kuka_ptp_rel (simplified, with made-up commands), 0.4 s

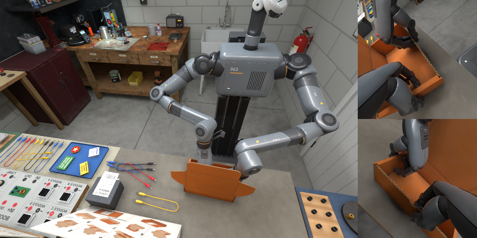R joints 18 58 -47 129 32 -76 59, 454 -159 46, -23 0 -97, 97 11 -23, 0, tips 17 37 123, 24 52 124, 6 49 123, -12 45 119. L joints 62 28 -71 88 73 -71 -22, 525 -31 33, 0 37 -93, 2 93 37, 3, tips 16 -31 122, 24 -57 122, 6 -45 64, -14 -45 58. Torso joints 722. Base. Camera 920 -189 831, -70 -15 -70, -16 99 -4

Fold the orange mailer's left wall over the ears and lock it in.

R: PTP_REL {A1 0.03, A2 -0.07, A3 -0.06, A4 -0.11, A5 -0.03, A6 0.03, A7 -0.02}
L: PTP_REL {A1 -0.44, A2 2.35, A3 2.49, A4 2.81, A5 1.84, A6 0.11, A7 -0.87}
L: GRIP(14.1)
L: SET_thumb({thumb_x 0.1, thumb_y 7.1, thumb_z 1.0})
L: SET_index({index_x 1.3, index_y -11.9, index_z 3.1})
L: SET_middle({middle_x 0.0, middle_y -0.4, middle_z 2.6})
L: SET_ring({ring_x -0.1, ring_y 1.4, ring_z 4.6})
